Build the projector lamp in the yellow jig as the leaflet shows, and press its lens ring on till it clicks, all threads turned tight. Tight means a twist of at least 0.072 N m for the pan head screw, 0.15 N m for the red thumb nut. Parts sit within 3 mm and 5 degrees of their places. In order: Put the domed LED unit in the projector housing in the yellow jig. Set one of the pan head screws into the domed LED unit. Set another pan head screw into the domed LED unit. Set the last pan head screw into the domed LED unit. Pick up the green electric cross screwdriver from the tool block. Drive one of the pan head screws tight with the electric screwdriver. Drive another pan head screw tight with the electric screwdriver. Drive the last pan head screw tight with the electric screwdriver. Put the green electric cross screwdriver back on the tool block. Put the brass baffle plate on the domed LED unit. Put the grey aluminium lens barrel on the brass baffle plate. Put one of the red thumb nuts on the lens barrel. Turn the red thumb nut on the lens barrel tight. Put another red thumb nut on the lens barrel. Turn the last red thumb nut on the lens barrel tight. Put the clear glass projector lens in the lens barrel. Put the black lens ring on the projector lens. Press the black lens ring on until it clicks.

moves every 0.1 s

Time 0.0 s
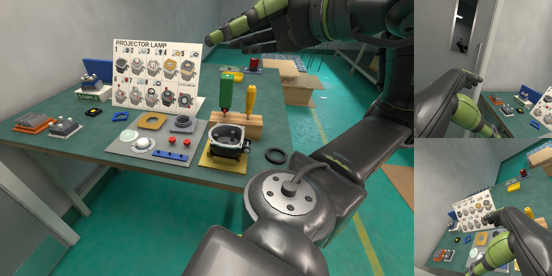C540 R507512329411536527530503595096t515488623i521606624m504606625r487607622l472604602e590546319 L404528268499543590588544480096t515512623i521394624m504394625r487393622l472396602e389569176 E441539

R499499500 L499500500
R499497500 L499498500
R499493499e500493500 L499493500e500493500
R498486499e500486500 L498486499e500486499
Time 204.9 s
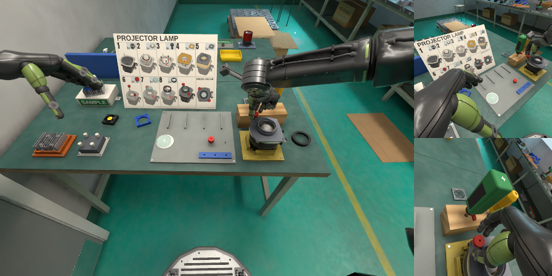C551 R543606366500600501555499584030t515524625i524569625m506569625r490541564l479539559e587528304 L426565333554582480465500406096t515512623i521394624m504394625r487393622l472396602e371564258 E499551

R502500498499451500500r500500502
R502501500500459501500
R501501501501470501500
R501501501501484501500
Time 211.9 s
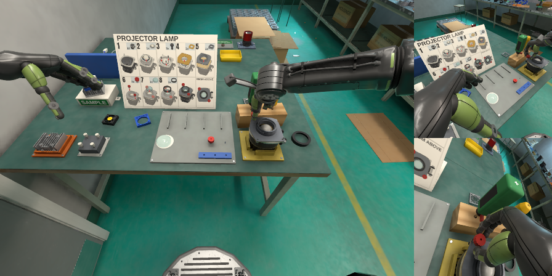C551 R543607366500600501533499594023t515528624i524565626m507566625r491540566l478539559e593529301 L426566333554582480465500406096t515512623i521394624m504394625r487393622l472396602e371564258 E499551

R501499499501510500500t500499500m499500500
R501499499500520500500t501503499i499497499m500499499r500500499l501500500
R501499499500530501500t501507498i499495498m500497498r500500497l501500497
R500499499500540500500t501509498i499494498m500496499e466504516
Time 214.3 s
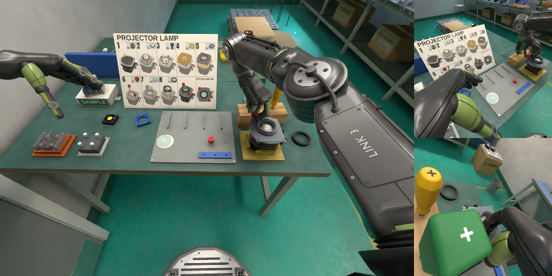C551 R543606366500600501572501430024t514528624i524567625m507568625r490543556l478541551e548548314 L426565333554582480465500406096t515512623i521394624m504394625r487393622l472396602e371564258 E499551

R502496498500470500500e521471498
R503497498500462500500i500502500r500499501l500499501e524469496
R503498498500455501500t500499501r500500503l500499504
R501499497500451501500t501498501r500499504l500499503e536481494
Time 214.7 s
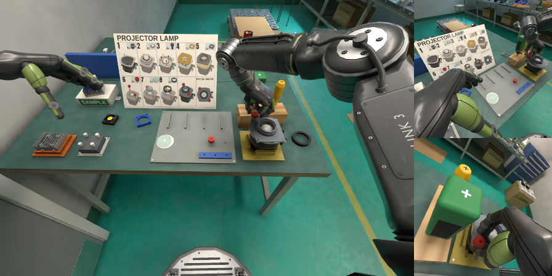C551 R543606366499600501598501483028t514526624i524569626m506569625r490542558l478540553e559535313 L426565333554582480465500406096t515512623i521394624m504394625r487393622l472396602e371564258 E499551

R500499498500450500500r501497505l501499506e540492494
R501500498500450500500r500498506l501499504
R501499498500450500500l501499504
R501499498500450500500r500501503e537487485
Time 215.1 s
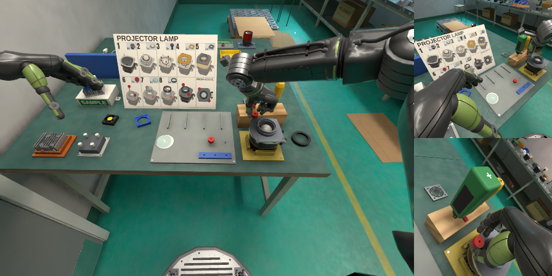C551 R543606366500600501584500554029t515525624i524569625m506569625r490540564l479539559e576531309 L426566333554582480465500406096t515512623i521394624m504394625r487393622l472396602e371564258 E499551

R501499498500450500500r500500502
R501500497499450500500
R501501497499450500500
R502501499500453501500e539512481
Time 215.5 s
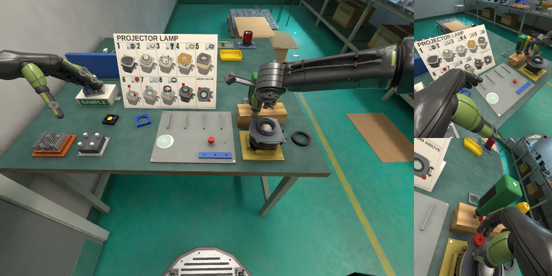C551 R543606366501600500525499597029t515525624i524569626m506569625r490540566l479539559e593529301 L426565333554582480465500406096t515512623i521394624m504394625r487393622l472396602e371564258 E499551

R502501501501462501500
R501501501501474501500
R500501500500487501500
R501500500
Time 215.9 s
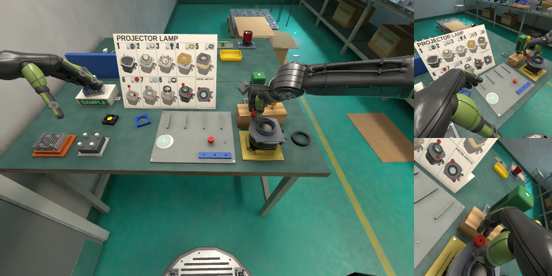C551 R543606366500600501492499600029t515525624i524569626m506569625r490540566l479539559e602532296 L425565333554582480465500406096t515512623i521394624m504394625r487393622l472396602e370564258 E499551

hold
hold
R501500498500500500500t500505500i500494500m500496501
hold
R501500498500502499500t500505500i500494500m500495500
